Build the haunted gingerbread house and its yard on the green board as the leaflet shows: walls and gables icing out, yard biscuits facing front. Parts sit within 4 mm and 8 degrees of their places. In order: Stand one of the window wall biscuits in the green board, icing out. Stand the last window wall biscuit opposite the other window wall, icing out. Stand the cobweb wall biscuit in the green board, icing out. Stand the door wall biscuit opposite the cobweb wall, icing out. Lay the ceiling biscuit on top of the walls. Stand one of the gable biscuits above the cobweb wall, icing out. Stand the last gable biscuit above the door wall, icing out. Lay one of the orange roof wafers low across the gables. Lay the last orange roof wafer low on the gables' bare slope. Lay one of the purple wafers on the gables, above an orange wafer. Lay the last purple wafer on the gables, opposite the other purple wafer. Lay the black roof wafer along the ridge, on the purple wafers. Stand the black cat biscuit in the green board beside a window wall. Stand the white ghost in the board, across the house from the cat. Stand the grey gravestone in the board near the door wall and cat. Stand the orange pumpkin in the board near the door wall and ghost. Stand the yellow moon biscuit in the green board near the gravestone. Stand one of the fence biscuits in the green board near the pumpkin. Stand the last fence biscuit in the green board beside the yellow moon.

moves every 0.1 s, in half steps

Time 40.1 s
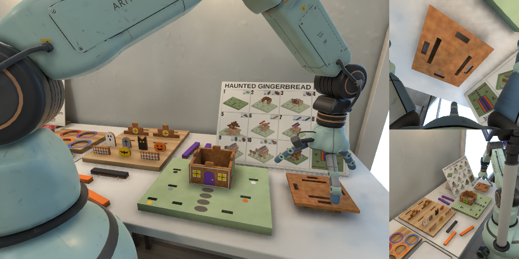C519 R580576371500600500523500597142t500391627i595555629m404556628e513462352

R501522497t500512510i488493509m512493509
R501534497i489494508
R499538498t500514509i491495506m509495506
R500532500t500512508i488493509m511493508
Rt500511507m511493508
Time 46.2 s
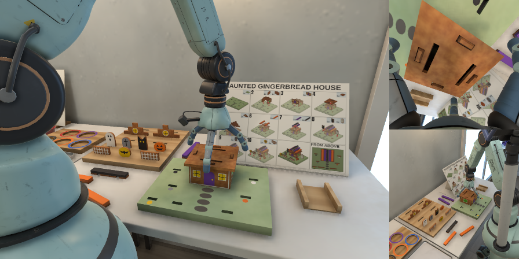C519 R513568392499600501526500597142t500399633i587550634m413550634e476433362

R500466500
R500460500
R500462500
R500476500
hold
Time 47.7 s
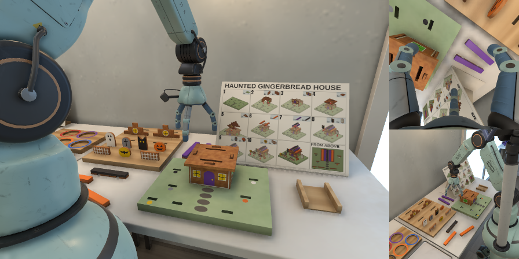C519 R495558422500600497526503597135t500422647i564537647m435538647e465434369

R441508600498500501500t500505500i490494500m511494500
R441508600t500509500i490494500m511494500
R441506600498500501500t500509500i490494500m511494500
R439506601t500509500i490494500m511494500
R440508603t500508500i490494500m511494500
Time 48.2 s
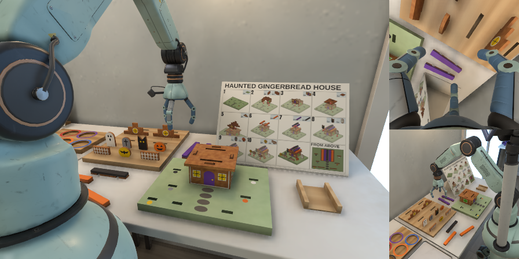C519 R479560450499600495526505596102t500435647i548528647m452528646e459445385

R441508600499498503500t500508500i490494500m511494500
R445510594498498501500t500509500i489494500m511494500
R451514583t500510499i489494500m510494500
R463518560t500510500i489494500m510494500
R477518538501500502500t500510500i489494500m510494500
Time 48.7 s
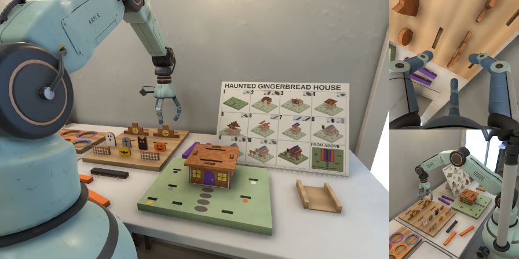C519 R466563471499600493525507597069t500449647i533519647m467520647e453461398

R491512519t500511500i495497500m509495500
Rt500512500i495497500m504497500
Rt500512500m503498500
Rt500512500
R500500500t500502499i495497499m505497499
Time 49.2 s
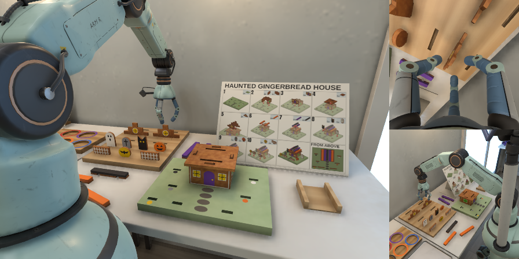C519 R465564472498600494525507597047t500467647i527515647m474515646e453463400

Rt500505500i496498500m504498500
R499514498t500512500i490494500m510494500
R500530496499502498500t500511500i490494500m509495500
R501540497t500512500i489494500m510494500
R500542500500500500500t500512500i495497500m504497500
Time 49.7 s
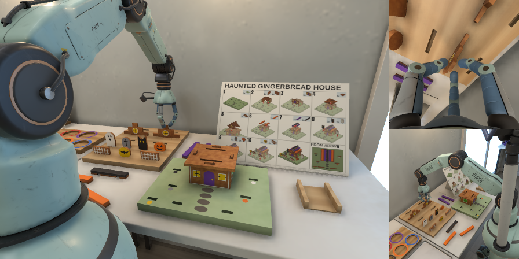C519 R465571472499600493526507596020t500479647i514508647m485509647e453466401

R500528500t500505500i495497500m504498500
Rt500505500m503498500
Rt500502498i495497498m504498498
R500500500t500506497i492496496m507496496
Rt500507497i492495495m508495496
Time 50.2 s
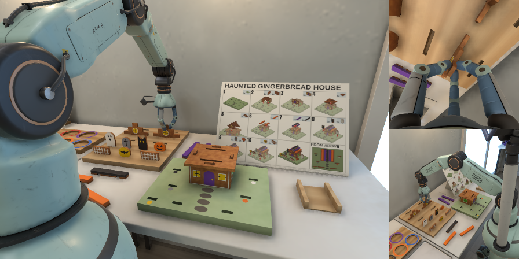C519 R465573472498600493526507596009t500486646i509506645m490506645e453468402

Ri494496496m506496497
hold
R500486500
R502468499500502500500
R512460484500520500500
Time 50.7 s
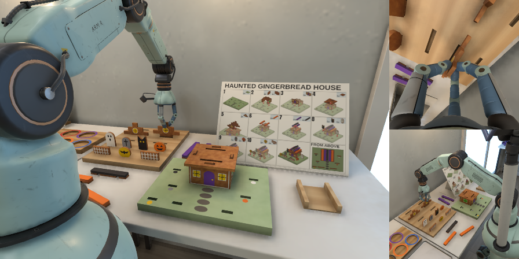C519 R466569472498600493528507596006t500486646i507506644m492506644e453466401

R525460463500544500500
R536466443500566500500
R545470432500582500500
R548472429499586498500
R549474426499590498500
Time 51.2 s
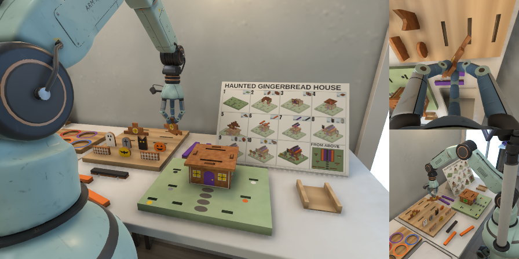C519 R476560455495600497582506556006t500486646i507506644m492506644e458451390

R547476427500588500500
R547476427500588500500
R549476426497588499500
R547476427497588499500
R547476427499588498500
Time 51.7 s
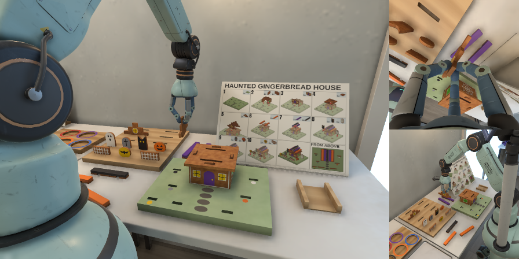C519 R489554435494600502597506477006t500486646i507506644m492506644e463438376

R547476427499588498500
R547476427497588499500
R548476429497588499500
R547476427497590499500
R547476427499588498500
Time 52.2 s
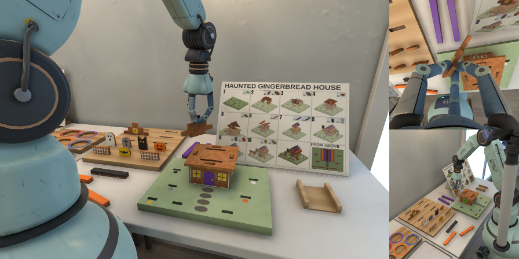C519 R501548417497600505555506417006t500486646i507506644m492506644e464429362

R547476427499588498500
R546480430497588499500
R544490435497584499500
R540504441497574499500
R524522461498546501500
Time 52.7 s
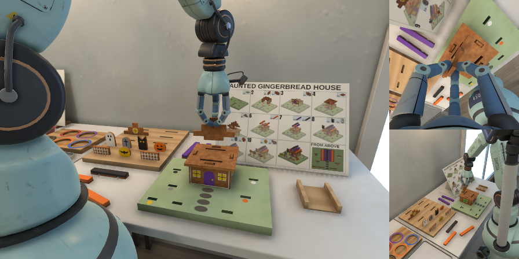C519 R514546398501600506476506403006t500486646i507506644m492506644e464424352

R511536484500520500500
R502528499
hold
hold
hold
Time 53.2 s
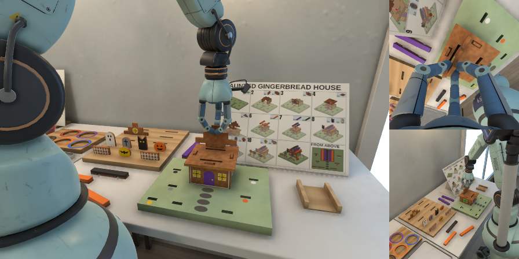C519 R514550397502600506472506404006t500486646i507506644m492506644e467426354

R500504500504498498500
R499506498508496499500
R499504498509496500500
R501504497508498499500
R501506497
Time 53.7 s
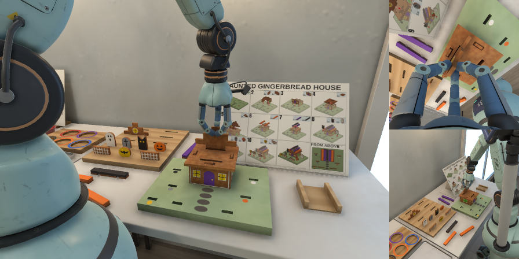C519 R514551397503599512474512404006t500486646i507506644m492506644e467425353

R500508500
R500510500
R500512500501498502500
R500514500
R500514500500500500500
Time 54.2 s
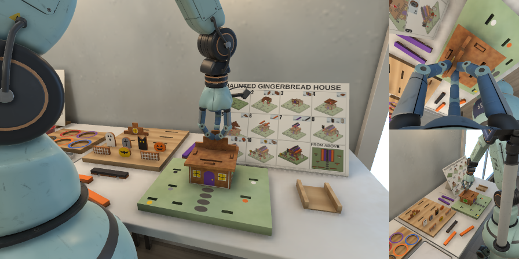C519 R514555397502599513475513404006t500486646i507506644m492506644e469426354

hold
hold
hold
R500502500t500503498i499497499m501498499
Rt500496500i507502501m494502501
Rt500487500i516507502m485507502
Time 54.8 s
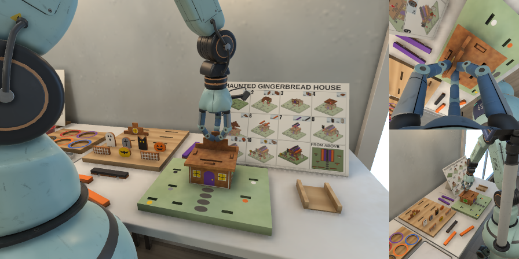C519 R514555397502599512475513404007t500486646i507506644m492506644e469427355

R500498500t500485500i518509502m483509502
R500482500i514508501m486507501
R498462501i507504501
R492446508500492500500m497501500
R484440518500480500500
